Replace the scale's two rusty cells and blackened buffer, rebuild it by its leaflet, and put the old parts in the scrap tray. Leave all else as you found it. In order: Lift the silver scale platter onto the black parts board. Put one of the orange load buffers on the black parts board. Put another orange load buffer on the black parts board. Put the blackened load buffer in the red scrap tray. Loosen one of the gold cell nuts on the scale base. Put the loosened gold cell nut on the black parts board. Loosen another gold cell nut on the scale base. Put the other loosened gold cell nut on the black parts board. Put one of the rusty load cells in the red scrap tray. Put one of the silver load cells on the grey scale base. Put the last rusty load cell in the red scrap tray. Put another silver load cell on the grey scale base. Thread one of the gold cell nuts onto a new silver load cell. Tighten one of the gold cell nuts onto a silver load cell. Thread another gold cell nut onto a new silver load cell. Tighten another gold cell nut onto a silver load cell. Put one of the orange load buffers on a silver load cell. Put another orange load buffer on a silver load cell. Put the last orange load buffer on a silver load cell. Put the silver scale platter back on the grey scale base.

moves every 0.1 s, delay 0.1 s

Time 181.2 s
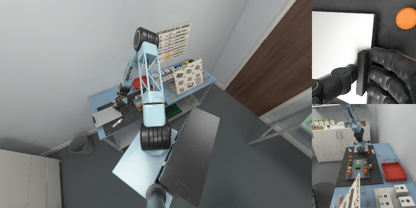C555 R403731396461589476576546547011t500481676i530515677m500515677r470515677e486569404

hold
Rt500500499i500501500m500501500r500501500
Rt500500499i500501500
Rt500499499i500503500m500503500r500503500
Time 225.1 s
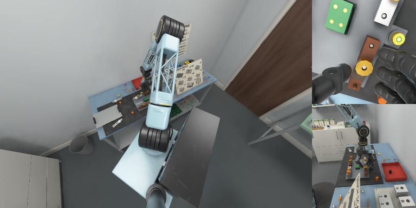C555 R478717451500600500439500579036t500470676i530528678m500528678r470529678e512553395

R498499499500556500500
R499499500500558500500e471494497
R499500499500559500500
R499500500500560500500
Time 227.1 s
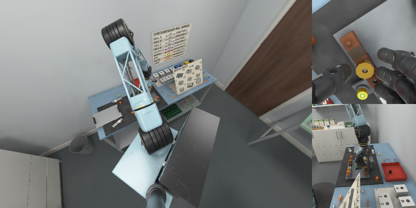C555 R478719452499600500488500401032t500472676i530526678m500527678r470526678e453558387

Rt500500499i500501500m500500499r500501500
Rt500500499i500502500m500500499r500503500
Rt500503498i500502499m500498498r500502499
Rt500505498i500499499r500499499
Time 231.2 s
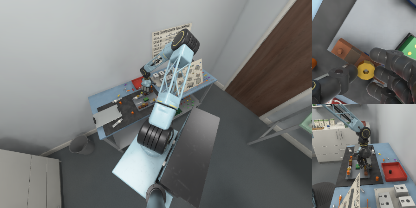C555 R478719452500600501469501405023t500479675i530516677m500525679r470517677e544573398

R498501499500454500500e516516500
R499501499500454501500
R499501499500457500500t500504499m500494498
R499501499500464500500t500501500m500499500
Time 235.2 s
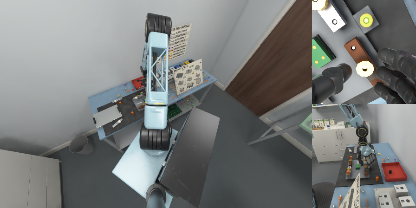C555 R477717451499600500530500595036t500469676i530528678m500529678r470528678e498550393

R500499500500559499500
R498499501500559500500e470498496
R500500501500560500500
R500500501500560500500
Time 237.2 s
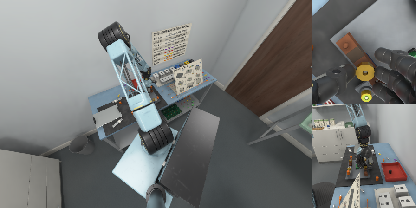C555 R478720452500600500484500401026t500476675i530523677m500525678r470524677e452559388

R500500500500492500500t500505499i500497500m500494499r500497500
R500499500500483500500
R500499500500467500500
R500500500500454500500t500505499i500498500m500492498r500498500
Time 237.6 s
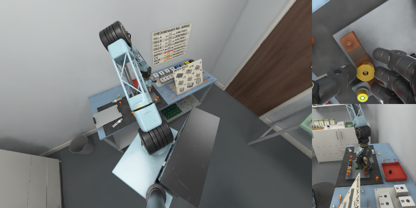C555 R478720452500600500508500400025t500477675i530520677m500525678r470522677e455557388

R500500499500446500500
R500500499500445500500t500506499r500498500
R500500499500445500500t500506498i500498499m500492498e533492506
R500500499499445500500t500507498
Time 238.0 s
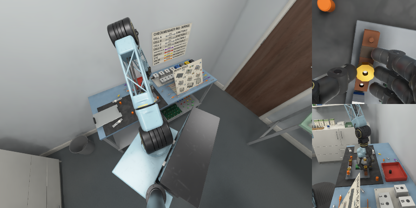C555 R477720452501600500575500434024t500477675i530519677m500525678r470520677e467554390

R500500499499445500500r500499500
R500500499500445501500m500492498
R500500499500445501500
R501500499500445500500
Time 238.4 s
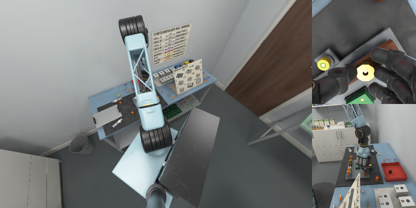C555 R477720452500600500600500506024t500478675i530518676m500525678r470519677e478552392

R501500499500445500500e530499505
R501500499499445500500
R502500499499445500500
R501500499500445500500e532502504
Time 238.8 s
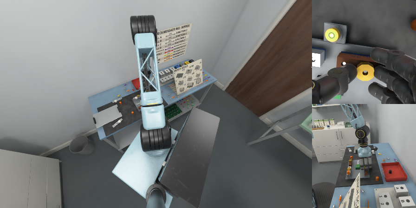C555 R477720451500600500567500575024t500477675i530518676m500524678r470519677e489551394

R501500499500445500500
R502501500500445501500
R501501500499445500500
R501500500499445500500
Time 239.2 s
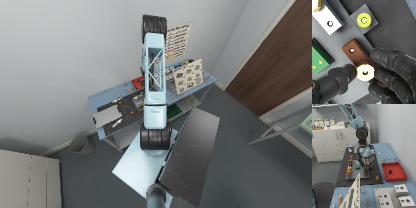C555 R478720451500600500495500600024t500478675i530518676m500525679r470519677e501552395

R501500501500445500500
R501500501500446501500e534509504
R501500501500446500500
R501501501500445500500
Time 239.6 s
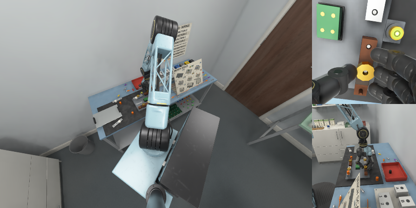C555 R478720451500600500426500568024t500478675i530518676m500525679r470519677e513555396

R500500501500446500500e531513503
R500500501500447500500
R500500501500449500500
R499499501500449500500
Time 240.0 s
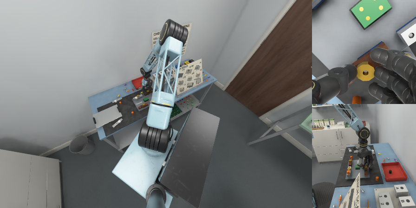C555 R478720452500600500400500499024t500478675i530518676m500525679r470519677e525560397

R499499501500450500500e528515502
R500499501500450500500
R500499500500451500500
R499499500500451500500e522515500
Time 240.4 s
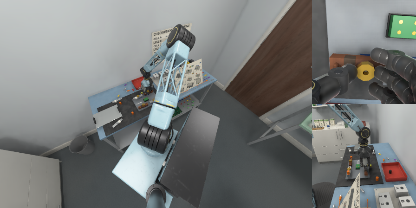C555 R478719452500600500425500434024t500478675i530518676m500525679r470519677e535566398

R499499500500453500500m500490497r500499500
R500499500500455500500
R499499500500458500500e517513500
R499499499500464500500
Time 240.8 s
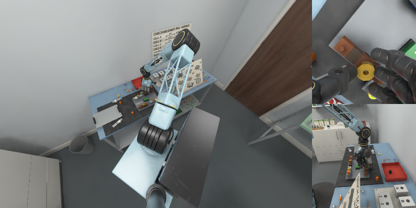C555 R478719452500600500480500402024t500478675i530518676m500525679r470518677e543571398

R500499500500473500500
R499499500500485500500
hold
hold
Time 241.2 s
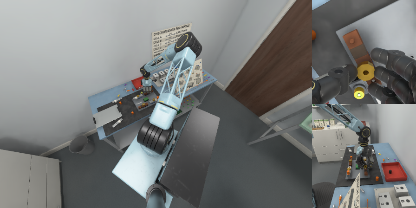C555 R478718452500600500505500400024t500478675i530518676m500525679r470518677e545573398

R501494500
R500488501500503500500
R497486506500512500500
R493489511500523500500e490494501
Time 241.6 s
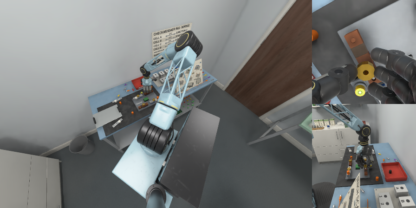C555 R477715453500600500499500400024t500478675i530518676m500525679r470518677e545571397

R491493515500536500500e484494504
R492496514500544500500e479492504
R493497513500548500500e476490504
R494498511500549500500e476491503
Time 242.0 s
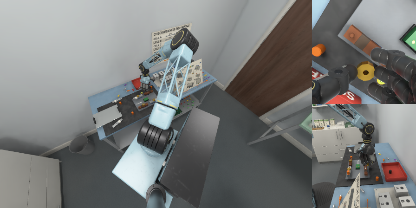C555 R474713459500600500445500417024t500478675i530518676m500525679r470518677e537568398

R494499511500550500500e475490503
R495499510500550500500e474491502
R494500509500551500500e474491502
R495501509500551500500e474492502
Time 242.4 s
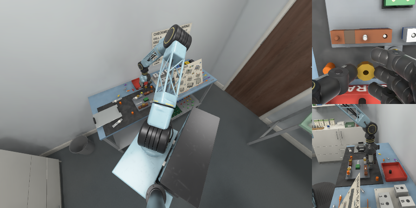C555 R472713463500600500404500473024t500478675i530518676m500525679r470518677e527564399

R496501509500551500500e473492502
R495502509500551500500e472494502
R495503508500551499500e472495501
R496504507500552499500e472496501
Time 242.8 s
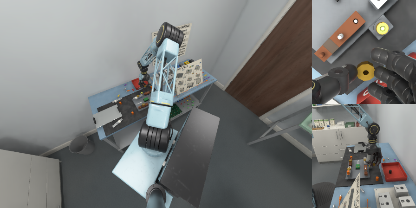C555 R470714467500600500410500544024t500478675i530518676m500525679r470518677e516562400

R496505507501553500500
R497506507501553500500
R496508506500553500500
R497509505500554500500
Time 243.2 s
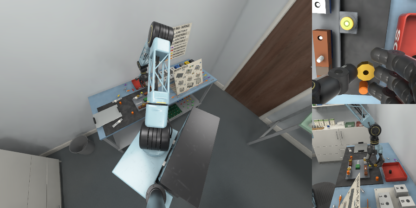C555 R469717469500600500464500593024t500478675i530518676m500525679r470518677e503561401

R497510505500555500500e471503502
R498511504501555500500e472505502
R498514503500556500500e471507502
R498515503501555500500e469509502
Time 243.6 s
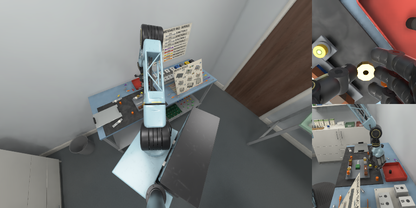C555 R468722471500600500541500591024t500478675i530518676m500525679r470518677e492564402

R498517503500548500500e472511503
R499519501500538499500e478513504
R500520501500523499500e486514505
R500518500501510500500t500505498i500499500
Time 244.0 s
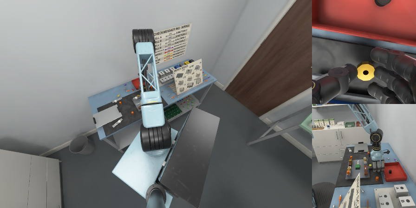C555 R467729472500600499583500556024t500478675i530518676m500525679r470518677e483569403

R500512499t500502499m500496499
R500505499t500499500i500501500m500501500
Rr500501500
R500500500t500499500i500502500m500501500
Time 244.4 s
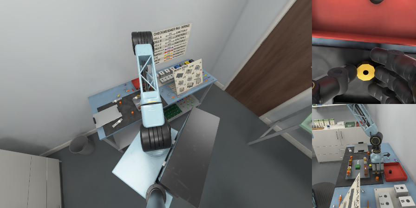C555 R467732472500600500584500554026t500477675i530518676m500527679r470518677e482571404

Rt500499500i500502500r500502500
Rt500498500i500503500m500502500r500503500
Rt500493500i500506500m500505499r500507500
Ri500507501m500503499r500508501
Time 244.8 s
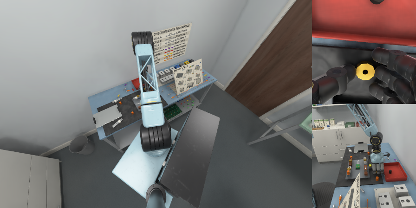C555 R467733472500600500584500555031t500474675i530521676m500529679r470522677e482571404

Ri500506501m500501499
Ri500504501m500499500r500504501
hold
Rm500499500
Ri500501501
Rt500500501
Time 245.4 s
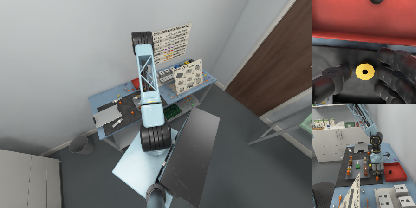C555 R467733472500600500584500555036t500469676i530528678m500529678r470528678e482571404

hold
R500496500t500499500i500501500m500501500r500501500
R500487500t500499500
R500474498500503500500r500501500
R500459492500509500500
R500451482500519500500
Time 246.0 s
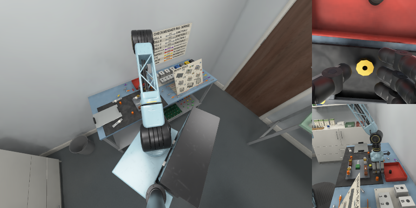C555 R467726471500600500585500552038t500469676i530529678m500530678r470529678e482563400

R500453467500533500500
R500463455499545500500
R501476449499553500500e475463465
R502485448499557500500e474471468
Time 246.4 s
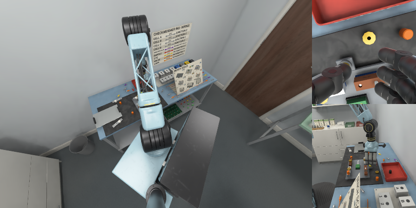C555 R467708458499600501600501505038t500469676i530529678m500530678r470529678e475545386

R502493447499558500500e472477471
R501497446499557500500e471482472
R501499444499557500500e472484472
R501500441499554499500e475485472
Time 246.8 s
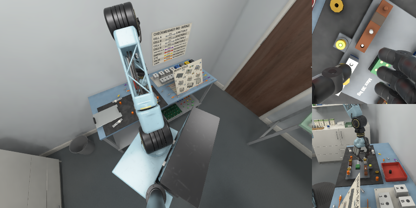C555 R468706436499600501572501431038t500469676i530529678m500530678r470529678e464537374

R501499440499546499500e481484473
R501500443499535500500e488486477
R502500455499520500500e495489483
R501501470499509500500
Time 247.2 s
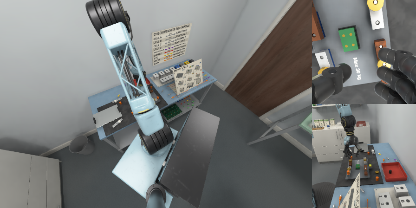C555 R469706413499600501520501402038t500469676i530529678m500530678r470529678e460531365

R500501486
R500500495
hold
hold
